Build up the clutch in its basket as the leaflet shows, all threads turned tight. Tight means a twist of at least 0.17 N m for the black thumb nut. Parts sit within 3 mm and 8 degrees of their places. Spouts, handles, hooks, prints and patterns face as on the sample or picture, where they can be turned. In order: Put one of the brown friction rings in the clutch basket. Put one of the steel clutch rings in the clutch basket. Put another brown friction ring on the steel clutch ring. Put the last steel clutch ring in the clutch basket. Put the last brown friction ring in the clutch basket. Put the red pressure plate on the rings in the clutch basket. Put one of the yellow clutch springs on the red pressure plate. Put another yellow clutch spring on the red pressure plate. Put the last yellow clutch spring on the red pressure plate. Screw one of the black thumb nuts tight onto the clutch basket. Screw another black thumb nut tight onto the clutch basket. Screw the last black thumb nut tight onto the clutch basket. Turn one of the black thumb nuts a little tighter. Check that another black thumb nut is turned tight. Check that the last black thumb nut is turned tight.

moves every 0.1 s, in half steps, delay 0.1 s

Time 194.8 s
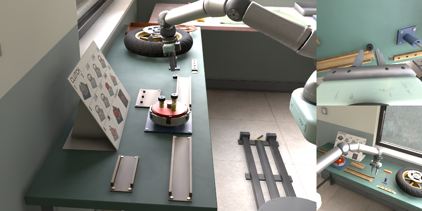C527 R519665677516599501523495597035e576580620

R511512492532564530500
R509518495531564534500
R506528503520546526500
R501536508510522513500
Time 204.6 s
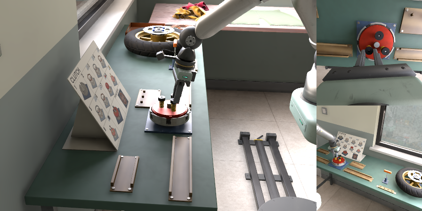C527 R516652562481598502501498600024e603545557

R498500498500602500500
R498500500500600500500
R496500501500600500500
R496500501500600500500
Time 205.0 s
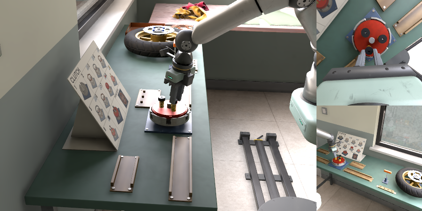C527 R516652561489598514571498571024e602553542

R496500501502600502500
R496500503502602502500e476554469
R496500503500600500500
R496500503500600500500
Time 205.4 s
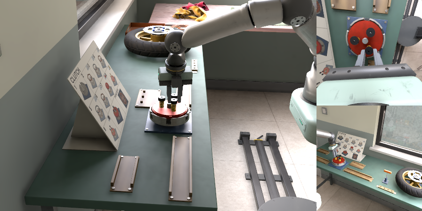C527 R515652561502598518600498500024e597564534

R497500504502600500500
R499500504502600500500
R499500504500594500500e478530503
R501500504500558500500
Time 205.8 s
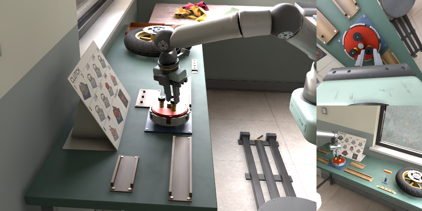C527 R514652561515598512572498430024e591572534

R500500502
hold
hold
R500500502500500500510
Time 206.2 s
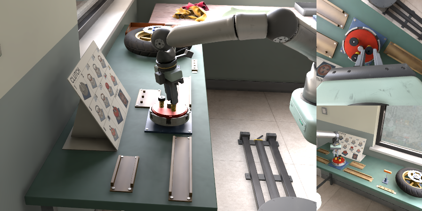C527 R514652562517598507552498414024e589575534

R500500502500500500508
hold
hold
R502502498496476499500
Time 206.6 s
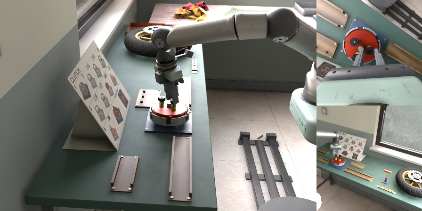C527 R514652562517598507552498414032e589575534

R502502500490436497500
R502500502485410496500
R502500502483400496500
R502500502483400496500
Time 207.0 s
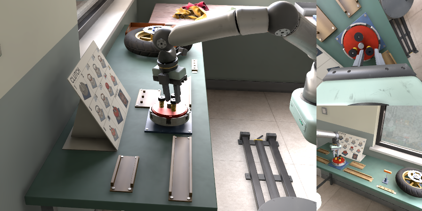C527 R514652562515599507587490452032e590571537

R502500502483400496500e503474522
R502500502483400496500
R502502502485400496500
R500500502486400498500
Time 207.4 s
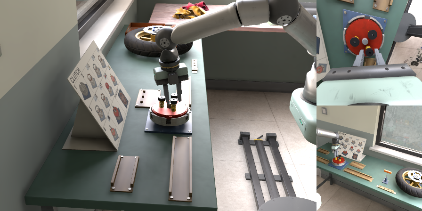C527 R515652562513599506595486528032e591564542

R500500500488398498500
R500500500488400498500e501480526
R500502500488400498500
R500502500488398500500
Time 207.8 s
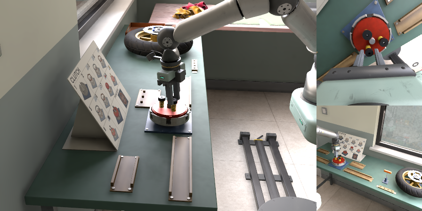C527 R515652562510599504547491588032e591559549

R500500500490398499500
R500500500492400499500
R500500500490400499500e502488528
R500500500490400499500
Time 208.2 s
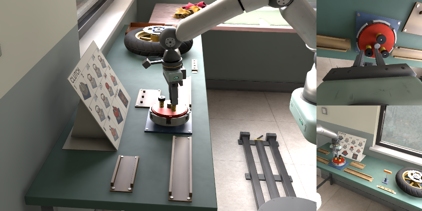C527 R515653562507600503471499596032e592554556

R500500500492398501500
R500502500494398501500
R500502500494400501500
R500502500494398501500
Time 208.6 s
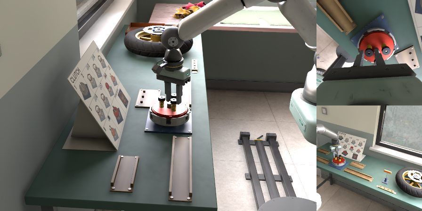C527 R515653562505600502412503548032e592552563

R500500500494398501500e499490526
R500500500494398501500
R500500500496400503500
R500500502496400503500
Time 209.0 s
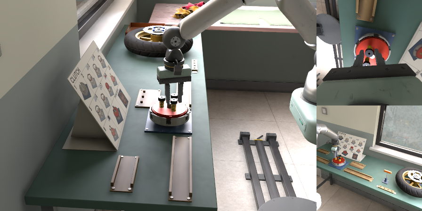C527 R515653562503600501404503471032e591550570

R502502500496398503500
R500502500498422502500
R500500500500464502500
hold
